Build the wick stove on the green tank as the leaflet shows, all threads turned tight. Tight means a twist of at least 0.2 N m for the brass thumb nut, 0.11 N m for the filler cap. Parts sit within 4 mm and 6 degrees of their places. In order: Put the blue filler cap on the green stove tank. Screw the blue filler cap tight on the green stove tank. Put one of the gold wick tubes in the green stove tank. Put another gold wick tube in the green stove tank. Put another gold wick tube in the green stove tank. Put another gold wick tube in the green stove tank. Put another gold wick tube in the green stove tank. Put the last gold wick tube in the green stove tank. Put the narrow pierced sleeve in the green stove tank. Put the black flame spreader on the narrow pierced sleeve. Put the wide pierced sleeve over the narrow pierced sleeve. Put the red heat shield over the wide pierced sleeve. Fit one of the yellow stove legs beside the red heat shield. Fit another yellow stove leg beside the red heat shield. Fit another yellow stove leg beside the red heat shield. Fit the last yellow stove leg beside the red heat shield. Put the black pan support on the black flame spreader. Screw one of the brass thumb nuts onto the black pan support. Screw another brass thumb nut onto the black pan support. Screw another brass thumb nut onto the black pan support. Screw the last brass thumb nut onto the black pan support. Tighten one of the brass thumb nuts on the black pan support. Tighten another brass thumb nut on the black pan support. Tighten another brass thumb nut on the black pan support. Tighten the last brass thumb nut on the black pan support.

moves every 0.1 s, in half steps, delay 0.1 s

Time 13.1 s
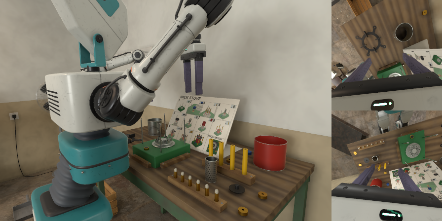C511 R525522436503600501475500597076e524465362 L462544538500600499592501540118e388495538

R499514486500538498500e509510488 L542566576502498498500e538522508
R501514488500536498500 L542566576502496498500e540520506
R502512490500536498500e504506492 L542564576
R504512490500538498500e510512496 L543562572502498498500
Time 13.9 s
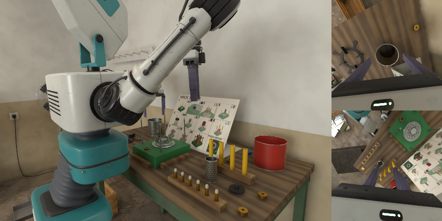C511 R527528432507600498532500595050e526467358 L478572566500600500591501542118e407506540

R512512501498536498500e506504510
R514514503498538498500e500498510
R516514505500538498500e498494510
R518512507500536498500
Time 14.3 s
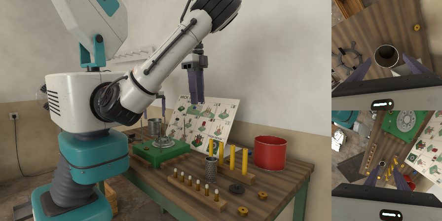C511 R530531432507600495558500582050e527468360 L478573566500600500591500542118e407507540

R518512507498536498500
R520514509498538498500e509508518
R522512511498538498500e513512521
R522512511498536500500
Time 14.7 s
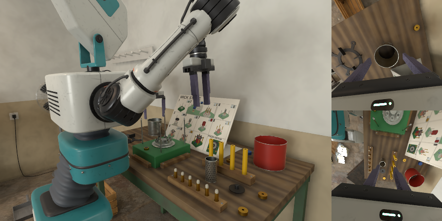C511 R534534434506599492579500562050e527468363 L478573566500600500591500542118e407507540

R520514511498536498500
R520514511498538498500
R522512511498538498500
R521514513498536500500 L500500500
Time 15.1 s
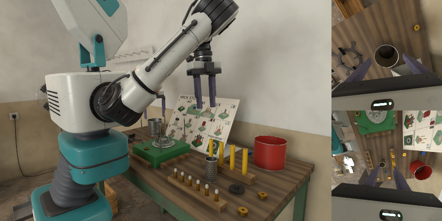C511 R538536436504599488593500536050e528469368 L478573566500600500591500542118e407507540

R519514513498536500500
R520512511498538498500e509510520
R522512511498538498500e511514519
R521512513498538500500
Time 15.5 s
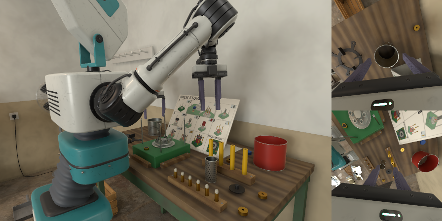C511 R543539439501599486600500508050e530470373 L478573566500600500591500542118e407507540

R519514513498536500500
R519514513498536500500
R519512513498538500500e515520519
R519512513498538500500e515522517
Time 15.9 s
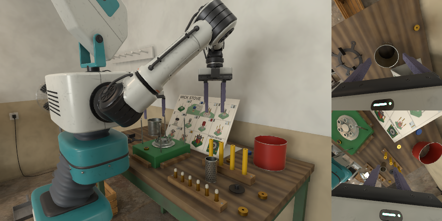C511 R548542441496599484598500480050e531472379 L478573566500600500591500542118e407508540

R522514511498536500500
R519514513498536500500
R519512515498538500500
R519512515498538500500
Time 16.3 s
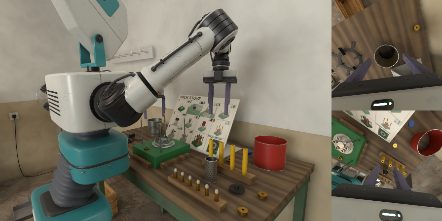C511 R552545444491598484588500452050e534476383 L478573566500600500591500542118e407507540

R519514513498536502500e513524515
R519514513500536502500e513524513
R521514513500538500500e507518514
R519512515498538500500
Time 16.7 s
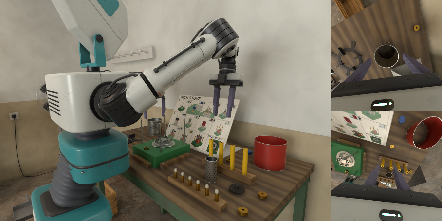C511 R556548447486598486571501429050e536480387 L478573566500600500591500542118e407507540

R519512515498536502500
R519512515498536502500
R521514513500538502500
R519514515500538502500e512524509
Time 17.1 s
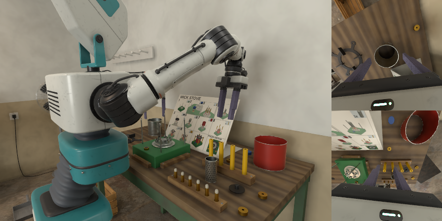C511 R561551450481598489548500412050e537484392 L478573566500600500591500542118e407508540

R519514515500536502500e512526511
R521512515500536502500
R521512515500538502500
R519512515500538502500
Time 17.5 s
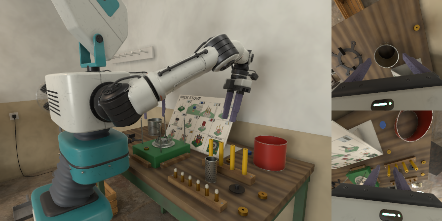C511 R565553453477597496520500402050e538489394 L478573566500600500591500542118e407507540

R521514515500538502500
R521514517500538502500
R521512517500536502500e506522510
R521512515500536502500e506522508
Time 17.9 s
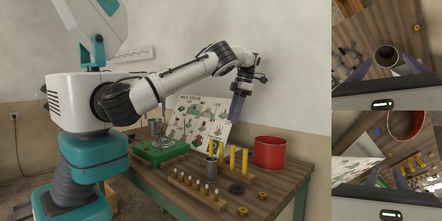C511 R570556457475597502491500400050e539493397 L478573566500600500591500542118e407507540

R521514515500538502500e504518506
R521514517500538500500
R523512517502536500500
R523512515502536502500
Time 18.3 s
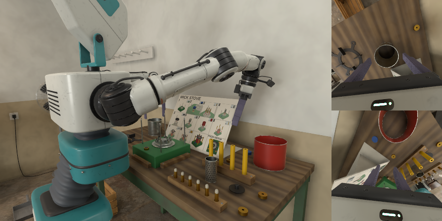C511 R575559460475596510463500407050e540497399 L478573566500600500591500542118e407507540

R523512515502538502500
R523514517502538502500
R523512515502538502500
R523514517502538502500
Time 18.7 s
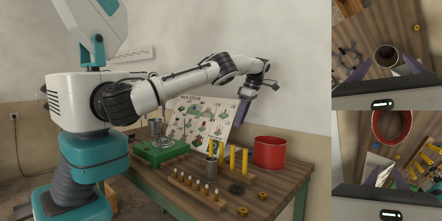C511 R580562464477596518438500422050e541500400 L478573566500600500591500542118e407507540

R525516515502536502500
R523516515502536500500
R523516517502538500500
R525518515502538500500
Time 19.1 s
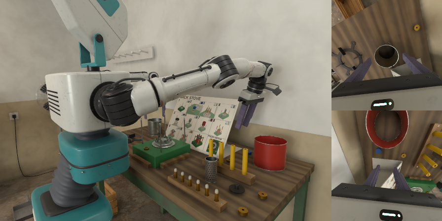C511 R585566467483595525418500442050e541502400 L478573566500600500591500542118e407507540

R525522515502538502500
R525526515502538502500
R525530517502536500500
R525536515502536498500
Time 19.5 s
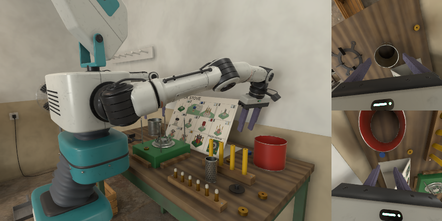C511 R591571471489595531405500469050e542504400 L478573566500600500591500542118e407507540

R523546513502536500500
R521560513504534500500e510532492
R520570511504528500500e510542494
R514564505502516500500e504536500
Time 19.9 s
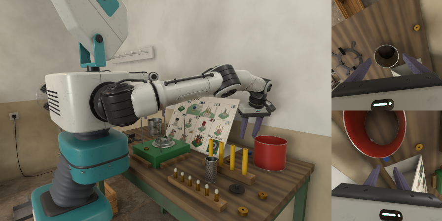C511 R595582474498594534400500494050e543509399 L478573566500600500591500542118e407507540

R506546502500508498500e504524502
R500524502
R500508500
hold
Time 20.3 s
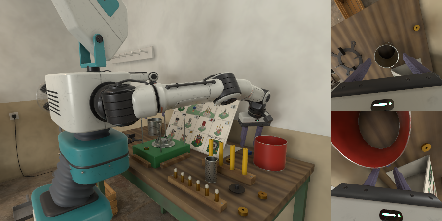C511 R597591474500594534400500500050e544515399 L478573566500600500591500542118e407507540

hold
R500518500
R500536500500498500500
R500542500
R500536500
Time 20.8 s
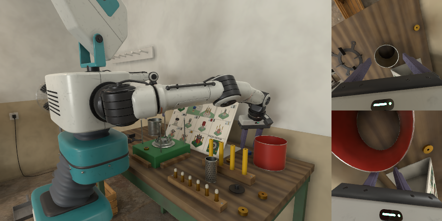C511 R597595474500594534400500499050e544517400 L478573566500600500591500542118e407507540

R500520500
R500506500
hold
hold
R500500500500500500460
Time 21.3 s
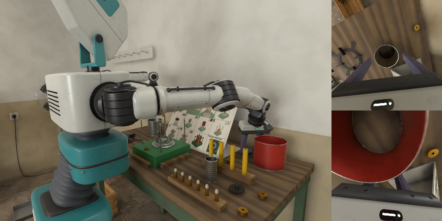C511 R597600474500594534400500499050e544520400 L478573566500600500591500542118e407507540

R500500500500500500460
R500500500500500500460
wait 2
R500500500500500500469
R500496500
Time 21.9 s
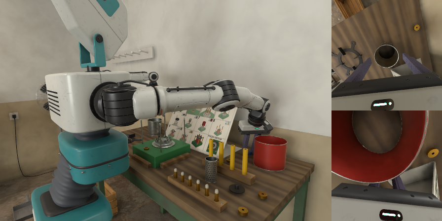C511 R597600474500594534400500499031e544520400 L478573566500600500591500542118e407507540

R500478500
R496456498500498500500
R486430491500492500500
R473416485500486502500
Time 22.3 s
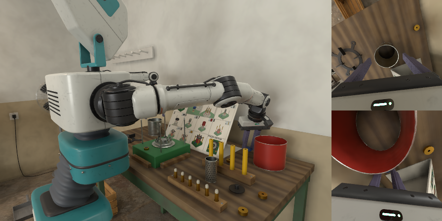C511 R596593474500594534400500498031e544517399 L478573566500600500591500542118e407507540

R455418478500476502500
R441430471500468502500
R435448467500464500500
R434464465500462500500
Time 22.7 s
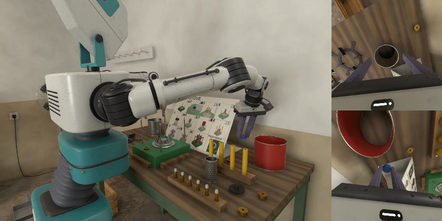C511 R586576468493594534402501479031e545505388 L478573566500600500591500542118e407507540

R434474465500462502500
R434478465498464502500e498478462
R433480467498464502500e496480464
R433480471500462502500e497486468
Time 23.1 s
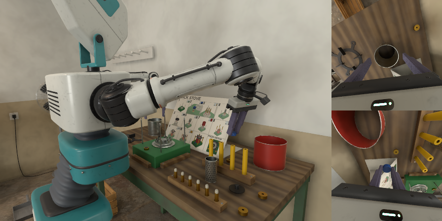C511 R571571461484594530412501452031e545499376 L478573566500600500591500542118e407508540

R433480475500462502500
R433480479498464502500
R431478485500464502500
R430478491500464500500
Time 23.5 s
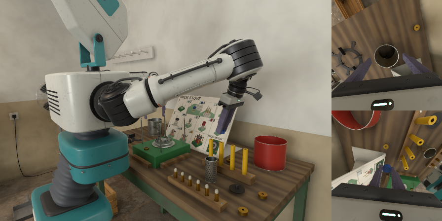C511 R556566456476594524429500429031e545496370 L478573566500600500591500542118e407507540

R430480497500464500500
R428478503500464502500
R428478505500464502500
R430480505500464500500
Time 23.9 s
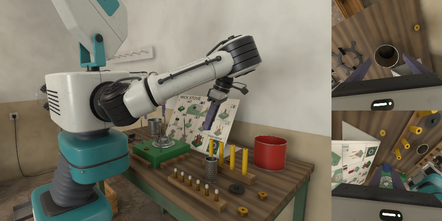C511 R540561456470594517451500413031e544494370 L478573566500600500591500542118e407507540

R430480505500464500500
R430478507500464502500
R428478507498464502500
R430480507500464500500
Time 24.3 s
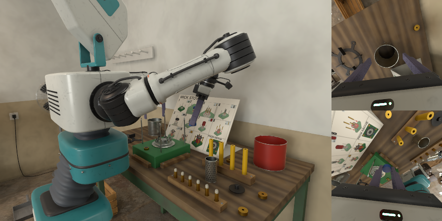C511 R525556457467594508477500403031e543491376 L478573566500600500591500542118e407507540

R430480505500464500500
R430478505500464500500e484480537
R430478507500464500500e482480541
R430478507500464502500e482484543
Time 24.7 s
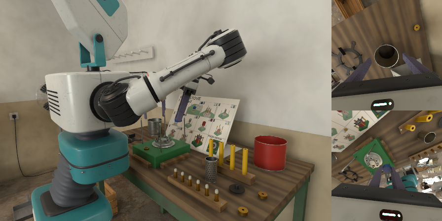C511 R509552458466594498505500400031e540487384 L478573566500600500591500542118e407507540

R432480507500464502500
R432480505500464502500
R432480507500464500500
R432484507500464500500
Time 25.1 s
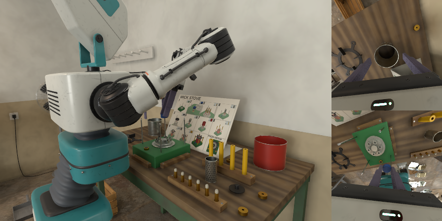C511 R494547460468594489533500406031e536484394 L478573566500600500591500542118e407507540

R432496507500464502500
R434512505500466502500
R444536505500470500500
R456562506502476500500
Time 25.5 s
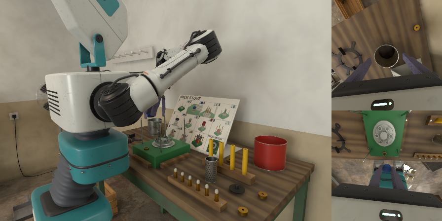C511 R479548461472594480557500418031e530483405 L478573566500600500591500542118e407507540

R472584503502486502500
R488598501500494500500
R498600500500498500500
R500594500
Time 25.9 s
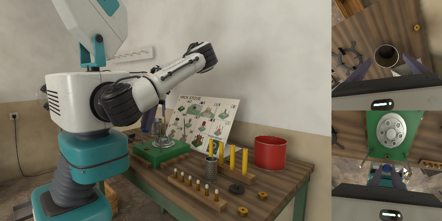C511 R474567462474594477565499424031e529490414 L478573566500600500591500542118e407507540

R500572500
R500548500
R500524500
hold
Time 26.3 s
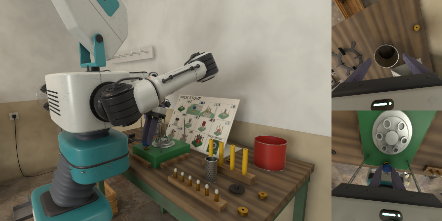C511 R474581462474594478565500424031e531498416 L478573566500600500591500542118e407507540

R502500500
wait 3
R500502502
R500506504
R500510502
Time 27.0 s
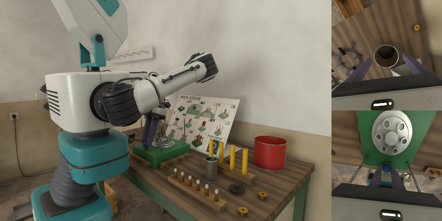C511 R474582462474594478565500424031e531498416 L478573566500600500591500542118e407507540

R500514502
R500514500
R500512500
hold
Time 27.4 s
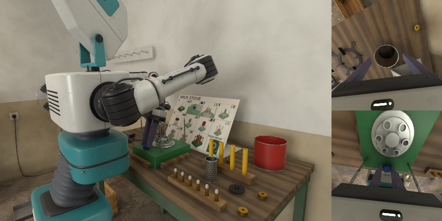C511 R474584463474594478565500424031e531500417 L478573566500600500591500542118e407507540

hold
R500500500500500500510
R500500500500500500509
hold
hold
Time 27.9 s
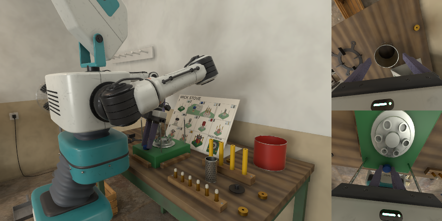C511 R474585463474594478565500424037e531500417 L478573566500600500591500542118e407507540

R500500500502498498500
R502500500508492490500
R502498498517486483500e486460497
R500498498521482479500
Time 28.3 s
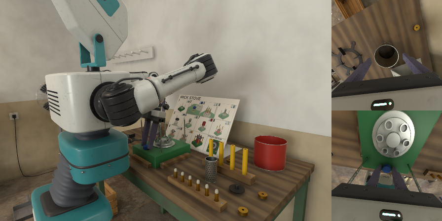C511 R474585463479596481568500427040e530499417 L478573566500600500591500542118e407507540

R500500500523482479500
R502504500523482481500
R502506500521480483500
R500504500515464489500
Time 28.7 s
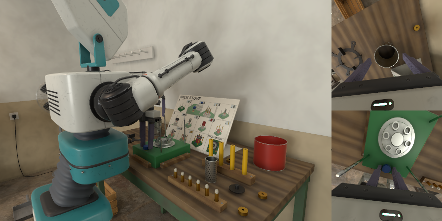C511 R474586462497600496578500437040e527489417 L478573566500600500591500542118e407507540

R500502500504446496500
R500500502500424500500
R500500502500408500500
R500500500500402500500
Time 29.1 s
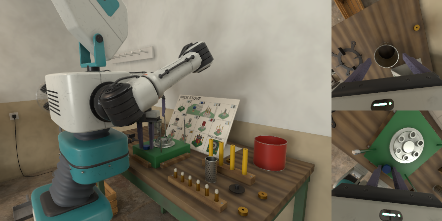C511 R474586463500600500598500480040e526490417 L478573566500600500591500542118e407507540

R500500498500400500500
R502500500500398500500e508516498
R500500500500398500500
R500500500500400500500
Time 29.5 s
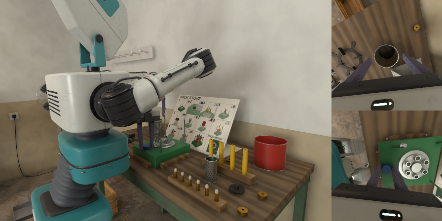C511 R474586463500600500584500554040e529494417 L478573566500600500591500542118e407507540

R500500500500400500500
R500500500500400500500
R500500500500400500500
R500500500500400500500e502512502
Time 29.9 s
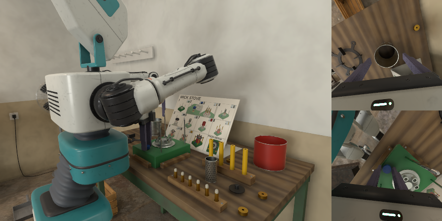C511 R474586463500600500524500597040e531499417 L478573566500600500591500542118e407507540

R500502500500400500500
R500500500500398500500
R500500500500398498500
R500500500500400498500
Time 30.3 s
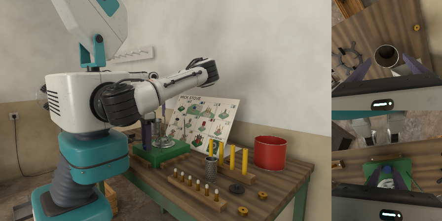C511 R474586463499600500450499586040e532502417 L478573566500600500591500542118e407507540

R500500500500400500500e500508502
R500500500500400500500
R500500500500400500500
R500500500500398500500
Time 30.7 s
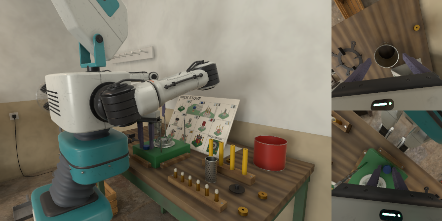C511 R474586463500600500404500527040e533505417 L478573566500600500591500542118e407507540

R500500500500402500500
R500500500500416500500
R500500500500436500500
R500500500500464500500
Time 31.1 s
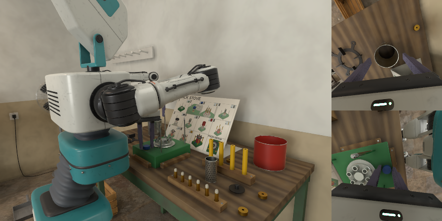C511 R474586463500600500408500461040e533508417 L478573566500600500591500542118e407507540

hold
hold
R500500500500500500460
hold
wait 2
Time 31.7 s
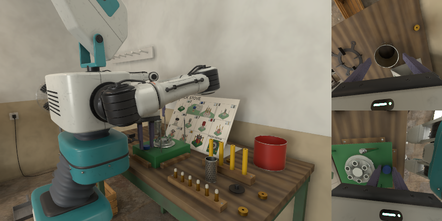C511 R474586463500600500413500451040e533509417 L478573566500600500591500542118e407507540

hold
hold
R500500500500506498500
R500500500500528500500e498488500
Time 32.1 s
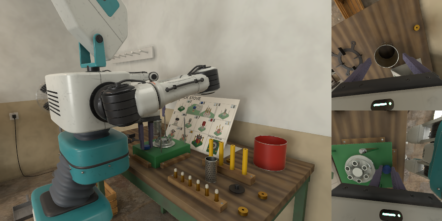C511 R474586463500600500413500451031e533509417 L478573566500600500591500542118e407507540

R500500500500552500500
R500500500500578500500
R500502500500596500500
R500502500500602500500
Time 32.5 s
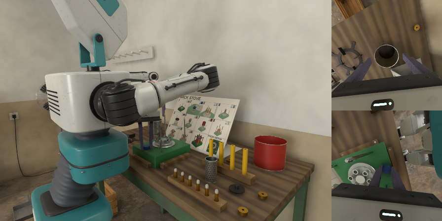C511 R474586463500600500401500487031e533507417 L478573566500600500591500542118e407507540

R500500500500604500500
R500502500500604500500e494480500
R502502500500604500500
R502502500500606500500
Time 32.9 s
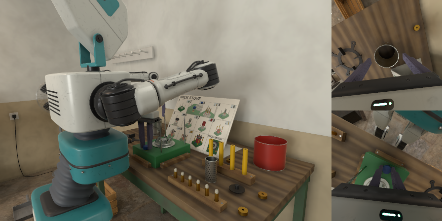C511 R474586463500600500421500561031e532504417 L478573566500600500591500542118e407507540

R502502500498606500500
R502502500498604500500
R500500500500604500500
R500500500500604500500
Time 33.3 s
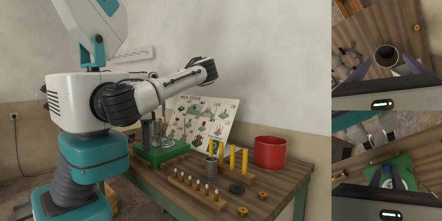C511 R474586463500600500488500599031e531501417 L478573566500600500591500542118e407508540

R500500498500604500500e492478500
R500502498500604500500
R500502498498604500500
R500502498498606500500
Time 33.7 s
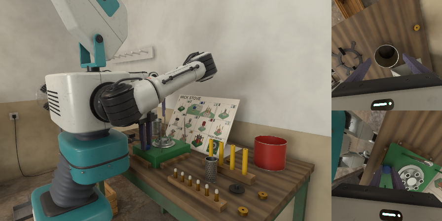C511 R474586463500600501563499578031e530497417 L478573566500600500591500542118e407507540

R500502498500606500500e490476500
R500500498500604502500
R498500498500604502500
R498500498498604502500
